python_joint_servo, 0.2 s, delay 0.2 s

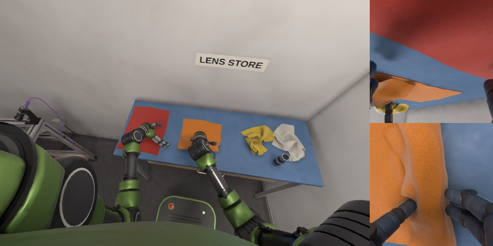R joints -39 -6 103 -34 -58 -133, 457 -5 879, 19 1 -98, -98 -1 -19, 34, tips 0 -27 146, 12 24 147, -12 24 147. L joints 17 -13 102 33 -44 -169, 493 209 875, 29 -58 -76, 89 45 0, 126, tips 0 75 146, 12 -74 147, -12 -74 147. Torso joints 720. Base. Camera 99 12 1710, 51 9 -86, 17 -99 0
right.servo_j([-0.678, -0.110, 1.794, -0.600, -1.007, -2.326])
right.gripper.move(0.034)
right.move_thumb(0.000, -0.027, 0.146)
right.move_index(0.012, 0.024, 0.147)
right.move_middle(-0.012, 0.024, 0.147)
left.servo_j([0.291, -0.219, 1.780, 0.572, -0.763, -2.953])
left.gripper.move(0.126)
left.move_thumb(0.000, 0.075, 0.146)
left.move_index(0.012, -0.074, 0.147)
left.move_middle(-0.012, -0.074, 0.147)
torso.move(0.720)
base.move(0.000, 0.000, 0.000)

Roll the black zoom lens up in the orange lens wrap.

right.servo_j([-0.574, 0.038, 1.697, -0.342, -1.205, -2.542])
right.gripper.move(0.019)
right.move_thumb(0.000, -0.022, 0.145)
right.move_index(0.012, 0.023, 0.147)
left.servo_j([0.291, -0.218, 1.779, 0.572, -0.763, -2.953])
left.move_thumb(0.000, 0.074, 0.146)
left.move_index(0.012, -0.073, 0.147)
